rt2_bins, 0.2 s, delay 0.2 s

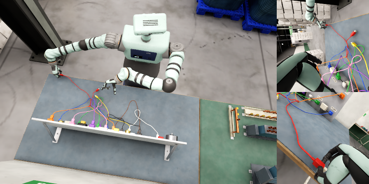R 239 -707 20, -1 18 -98, 100 4 0, 2, tips 16 28 91, 16 48 92, 5 38 53. L 398 -209 251, 69 -13 -71, 18 98 0, 60, tips 13 10 103, 13 -89 104, 5 -37 62. Base. Camera 764 1 1290, -36 0 -93, -15 99 6

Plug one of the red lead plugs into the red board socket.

0 107 132 128 128 128 86 255 128 128 128 128 128 128 128 128 128 128 128 128 128 128 128 63 128 128 128 128 128 128 128 128 128 128 128 128
